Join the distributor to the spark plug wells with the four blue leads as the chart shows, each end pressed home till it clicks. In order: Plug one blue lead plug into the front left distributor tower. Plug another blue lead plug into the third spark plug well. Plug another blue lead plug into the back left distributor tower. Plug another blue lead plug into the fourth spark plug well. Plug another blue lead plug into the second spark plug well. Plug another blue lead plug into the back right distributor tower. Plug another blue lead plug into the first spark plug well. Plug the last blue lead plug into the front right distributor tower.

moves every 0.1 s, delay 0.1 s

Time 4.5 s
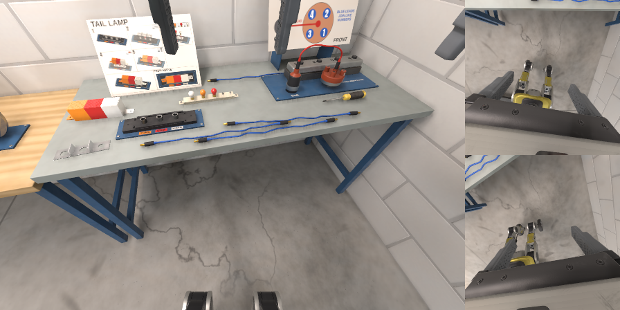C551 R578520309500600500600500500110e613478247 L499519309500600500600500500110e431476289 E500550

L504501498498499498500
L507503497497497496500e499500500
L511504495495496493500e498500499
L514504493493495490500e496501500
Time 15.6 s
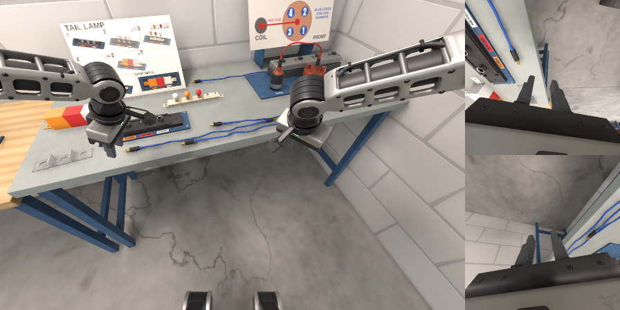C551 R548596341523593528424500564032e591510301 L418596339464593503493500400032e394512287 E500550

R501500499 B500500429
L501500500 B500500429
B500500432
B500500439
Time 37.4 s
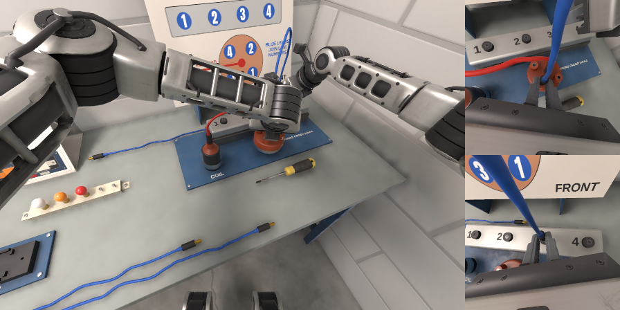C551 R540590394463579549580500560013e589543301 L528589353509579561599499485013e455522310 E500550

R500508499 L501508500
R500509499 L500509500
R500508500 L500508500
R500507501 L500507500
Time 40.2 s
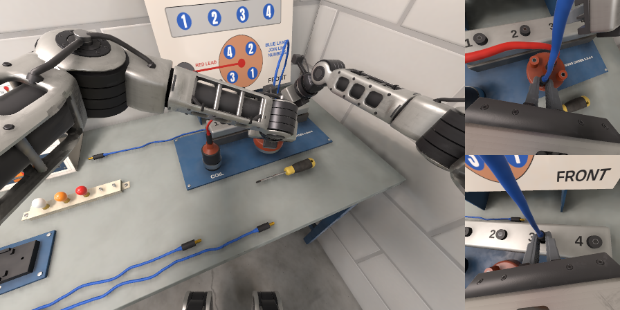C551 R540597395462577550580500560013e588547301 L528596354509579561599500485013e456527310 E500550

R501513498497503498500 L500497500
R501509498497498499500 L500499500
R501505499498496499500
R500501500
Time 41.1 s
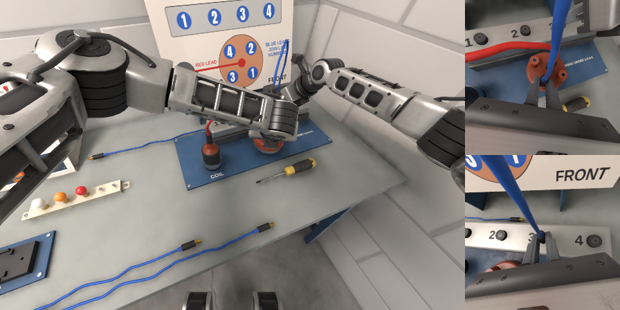C551 R540597394463578550580500560013e588546300 L528596353509579561599500485013e456526309 E500550

R500500500
R500501500
hold
hold
R500501500500500500510 L500499500500500500510
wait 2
R500500499 L500501499
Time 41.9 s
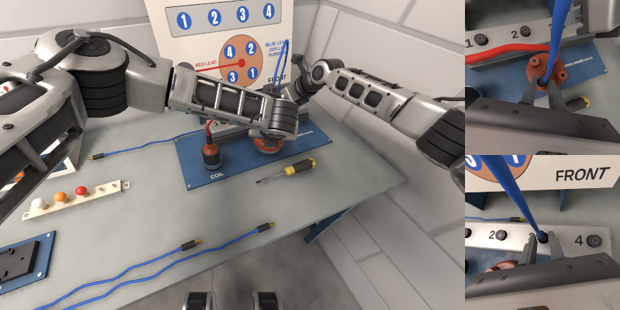C551 R540597394463578550580500560023e588547301 L528595353509579561599500486023e456526310 E500550

R502497497 L500498497
R505492495 L499493493
R507483491 L498484488e497486500
R509475488 L498475484e495481500
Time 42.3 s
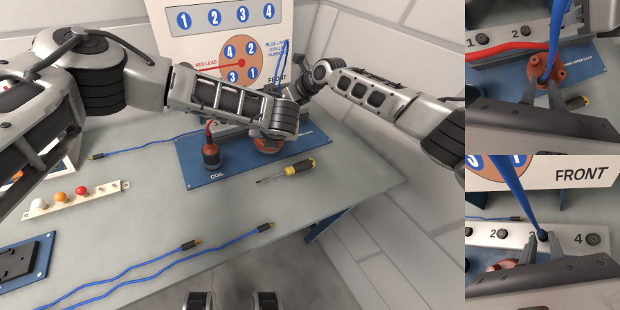C551 R541595393463579550580500560023e589546300 L528594352509579561599500485023e456525310 E500550

R510470485499500499500 L496470483500501501500e493477499
R509470482497500498500e518480494 L492470484499502502500
R507476478495499495503e515481494 L486477486498504505503
R505486472492498492500e510485496 L480485487496508509500
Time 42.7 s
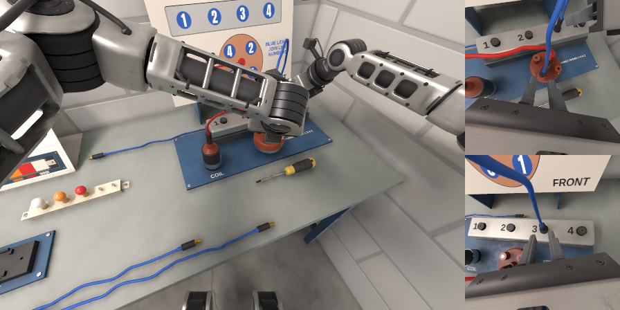C551 R545583387464580548580500560023e598540296 L525582345509579561599501484023e452516309 E500550

R504496467489497489500e506488498 L474494487495510512500
R503499464487497487500e503486500 L470498487494511513500
R503502462486497487500 L469501487494512513500
R503502462486497487500 L469501488494512513500
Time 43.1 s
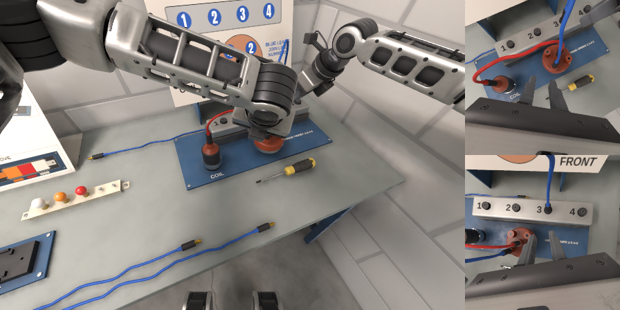C551 R547580373476590535578497563026e601534295 L515578339504584554594515470026e444509309 E500550

R503502462486497486504 L469501487494512513504
R502501461487497486500 L469500487494512514500
R502501461487497487500 L468500487494512514505
R503501462486497487500 L468500488494512513500
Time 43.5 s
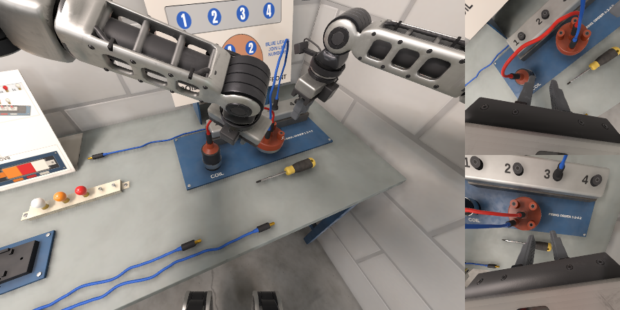C551 R548580357493598516574494567030e601530296 L502578334497588547583529452030e436506307 E500550

R503500463486497487500 L469500488494512513500
R503500464487497487500 L470500489495511513500e487489494
R503500470489497489500 L476500490496509511500
R502499479492498492500 L483500493497506508500
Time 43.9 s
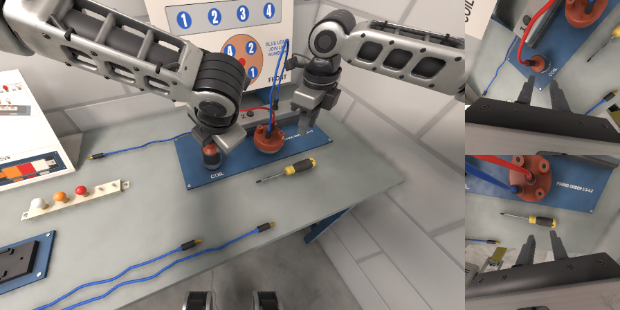C551 R549580341512599497570494571030e599528297 L489578329487590541566539436031e429502304 E500550

R501500488495499496500 L490500496498504504500
L495500499
hold
R500500500
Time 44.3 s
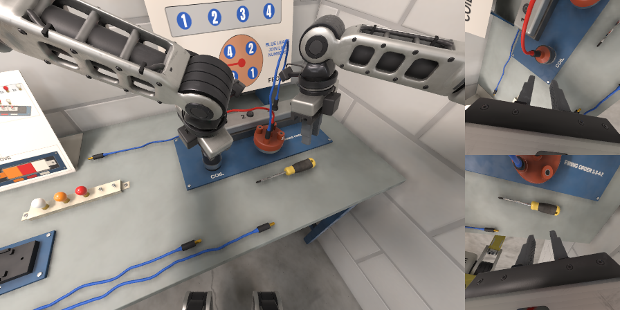C551 R550580335520597490568494573030e598528298 L483578327483590539559541430031e426501303 E500550

hold
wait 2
B499500505
B496500513
B493500524
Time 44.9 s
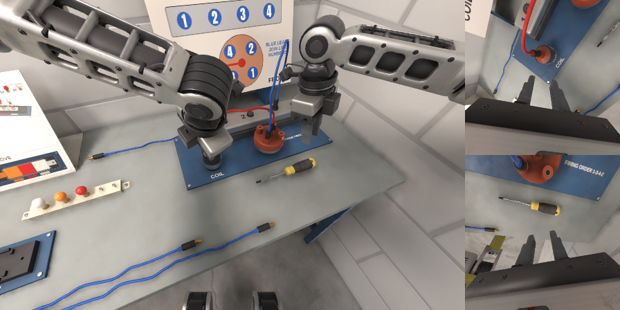C551 R550580335519598490568494573030e597528298 L483578327483590539559541430031e426501303 E500550

B491500533
R499500500 B489499543
L499500500 B487499551
R499500500 B485499558
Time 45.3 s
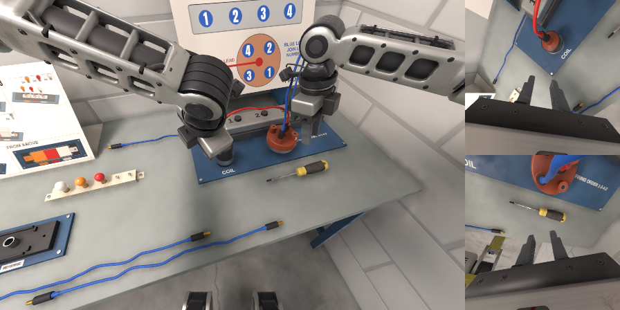C551 R550580335519598490568494573030e597528298 L483578327483590539559541430031e426501303 E500550

B483499565
B481499571
B480499575
B479499579
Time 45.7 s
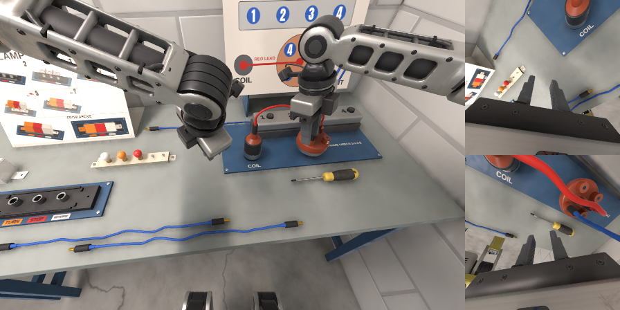C551 R549580335520598489568494573030e597528298 L483578327483590539559541430031e426501303 E500550

B479498581
L499500499500499501500 B478498582
R500500500 B478498582
L500500500 B479499580
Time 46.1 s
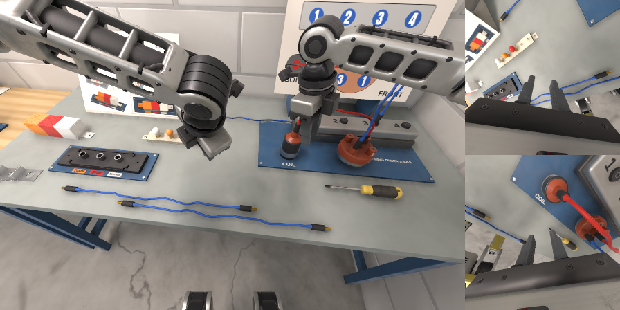C551 R550580335520597489568494573030e597528298 L483578327483590539559541431031e426501303 E500550

B480499577
B481499574
B482498569
B483499563
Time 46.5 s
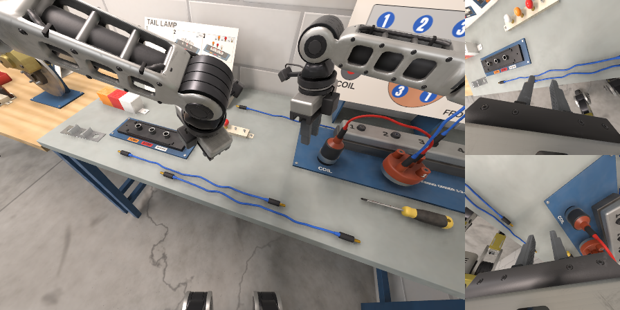C551 R549580335520597489568494573030e597528298 L483578327482590539559542431031e426501303 E500550

L501500500 B485499555
L501500500 B487500548
R501500500 B490500539
B492500530
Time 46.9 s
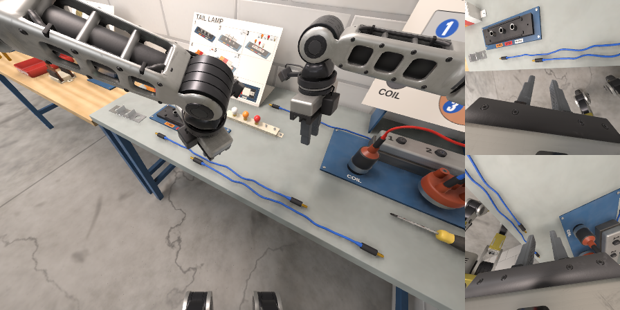C551 R549580335520597490568494573030e597528299 L483578327483590539559542431031e426501304 E500550

B495499520
R501500500 L501500500500501500500 B498500510
hold
hold
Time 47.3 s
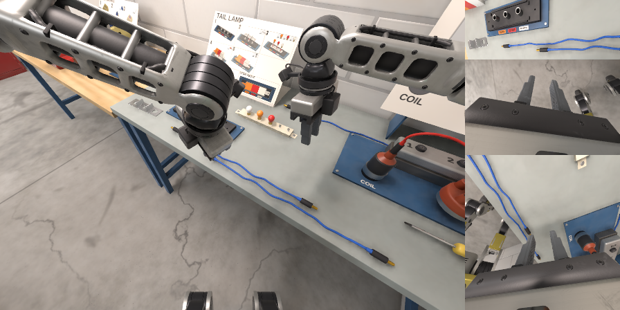C551 R550580335520598490568494573030e597528299 L483578327483590539559542431031e426501304 E500550

R500500500
L501500500
hold
hold
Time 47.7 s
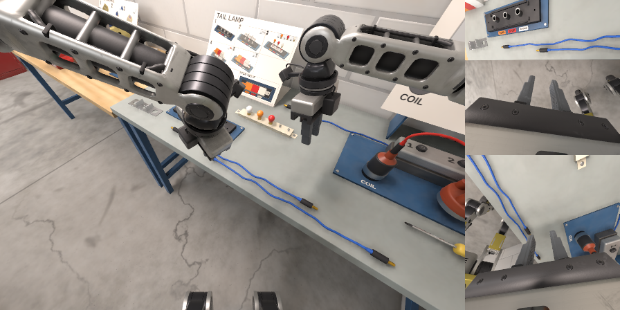C551 R550580335520598490568494573030e597528298 L484578327483590539559542430031e426501303 E500550

R500501499
R501504496498500498500 L497502504499502502500
R501508492496499495500e496496503 L494505508498504504500
R502515486492498492500e491493506 L490508514497507508500
R503521480489497489500e487492509 L487510519496510511500
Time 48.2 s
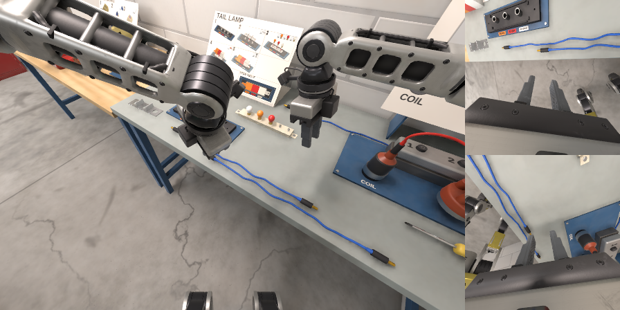C551 R550582333523597487567494574030e596527299 L482579328481590539555542428031e426501304 E500550

R503524476488497487500e482493511 L485512523495511512500
R503526475487497487500e478494511 L483514524494512513500e503503502
R504525475487497487500e475496512 L482513525494512513500e507509504
R504525475487497486500e472500512 L483512525494512513500e507510504
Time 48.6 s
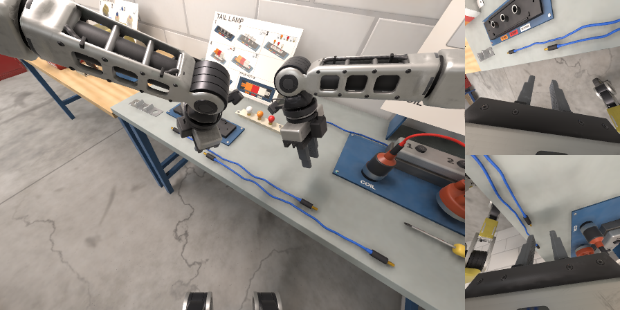C551 R551592324540587472563495577030e589525303 L476585338472589536536544418031e428504305 E500550

R504524475487497486500e471509511 L483512525494512513500
R503523476487497487500 L483513525495513514500
R503520480489498489500 L483513525495513514500
R502516484492498491500 L484513525495512513500
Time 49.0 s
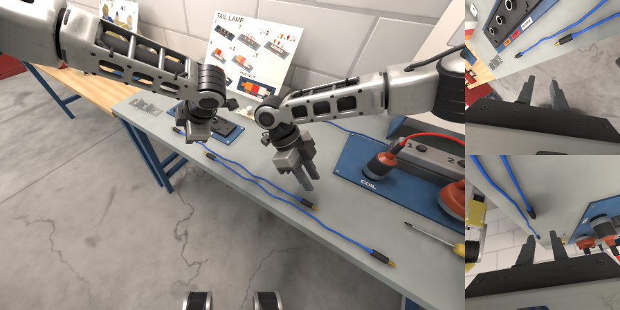C551 R553602313558571459559498581030e578528307 L469590348461585534511541410031e432508307 E500550

R501509490495499495500 L484512525494512513500e507519505
R500504496498499498500 L483512525494513513500e505522505
L483512526495513513500e503524504
R500500500500500500500 L483512526495512513500e505522503
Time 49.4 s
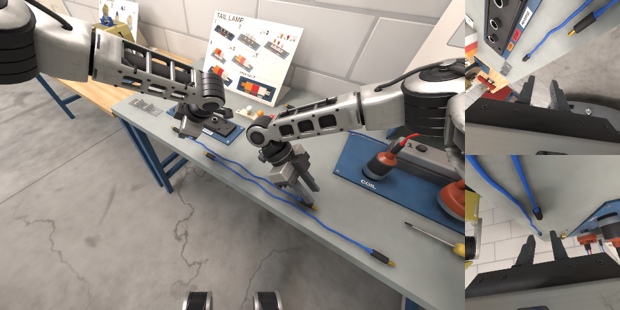C551 R554607309564562455557500582030e573534308 L462595359451580535487533406031e435515309 E500550

L484512525495512513500e506524503
Re500500500 L485512526495513513500e507523502
L484513526494513513500e509523501
L484512526494513514500e509523500
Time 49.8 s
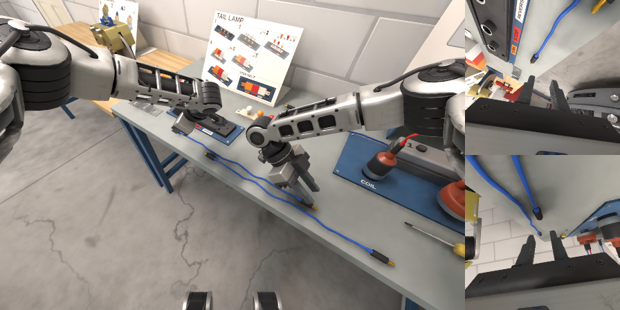C551 R554607309565562455557500582030e573534308 L454601370443572538465521409031e437525310 E500550

L485511525495512513500e511522500
L487510523496511511500e509521499
L490507518497509509500e506517498
L493506511498506506500e504513499
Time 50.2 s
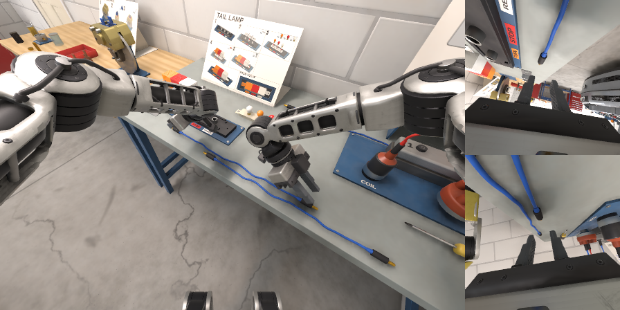C551 R554607309564562455557500582030e573534308 L448605381437564543447505415031e442534310 E500550

L497503505499503503500
hold
hold
L500500500
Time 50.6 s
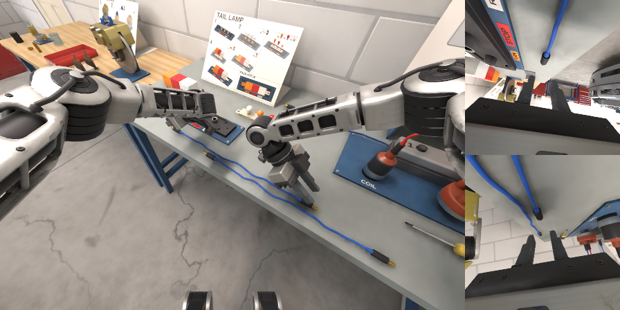C551 R554607309564562455557500582030e573534308 L446607384435561545442500418031e443537309 E500550

hold
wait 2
R501507501500500500495 L500507501500500500497
R501514502 L501515502
R501519502 L502523502
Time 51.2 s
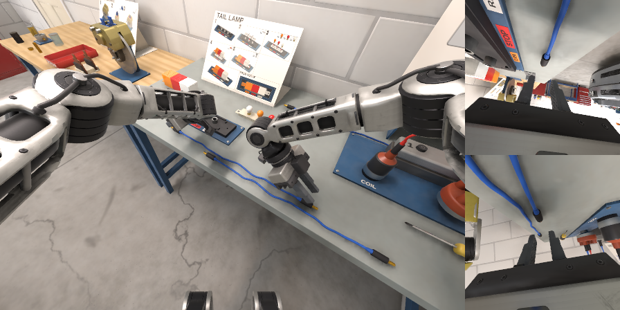C551 R554609309564562455557500582025e573534308 L446609384435562545443500418028e443538309 E500550

R501519502 L502524502
R501515502 L501519501
R501509502 L501511501
R501505501500500500500
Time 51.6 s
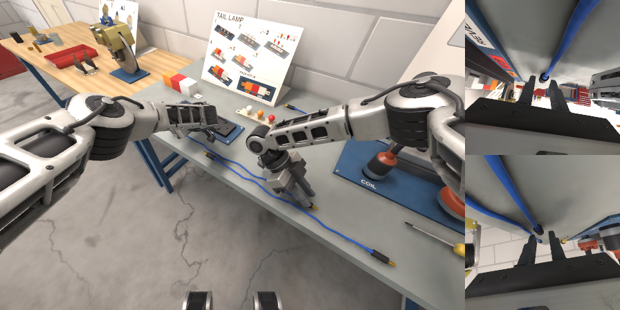C551 R554616310564562455558500582025e571539308 L447617385435561545443500418028e449546307 E500550

R501505500 L500502500
R500505500
R500505500
hold
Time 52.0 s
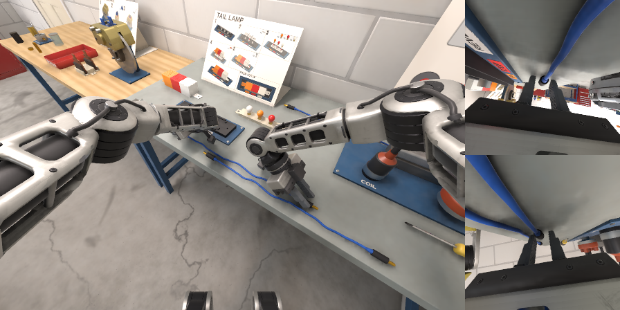C551 R555618310564562455558500582025e571541308 L447618385435561545442500418028e450548307 E500550

hold
R500500500500500500475 L500499500500500500472
hold
hold
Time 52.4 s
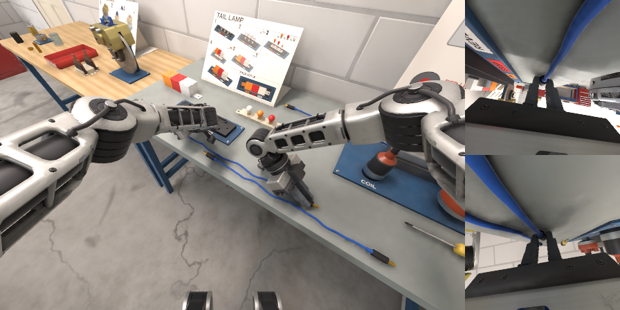C551 R555618310565561455558500582014e570541308 L447618385435561545442500418014e449547307 E500550

hold
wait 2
R499495501 L501496500
R498488501501500501500e502488502 L502489499499500499500
R497478502503500504500 L503480498498500496500
